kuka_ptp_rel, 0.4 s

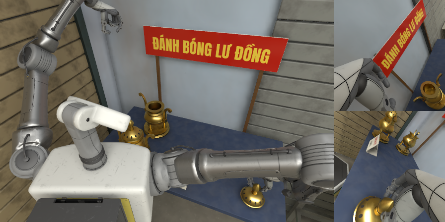R joints 49 132 -123 112 4 41 39, 199 -601 99, 0 0 -100, 70 71 0, 28, tips 15 28 134, 26 72 135, 7 72 135, -11 47 60. L joints 118 40 -53 55 103 -93 0, 688 58 646, 0 0 -100, -62 79 0, 15, tips 16 -28 122, 18 -73 123, 7 -47 80, -11 -43 71. Torso joints 701. Base. Camera -305 -232 944, 78 4 -62, 2 -100 -3

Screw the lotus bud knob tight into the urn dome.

R: PTP_REL {A1 3.78, A2 3.37, A3 -3.49, A4 4.51, A5 5.30, A6 -7.65, A7 3.28}
R: GRIP(31.4)
R: SET_thumb({thumb_x -0.2, thumb_y -6.1, thumb_z 1.0})
R: SET_index({index_x 0.9, index_y 3.9, index_z 0.7})
R: SET_middle({middle_x 0.0, middle_y 2.9, middle_z 0.9})
L: GRIP(14.9)
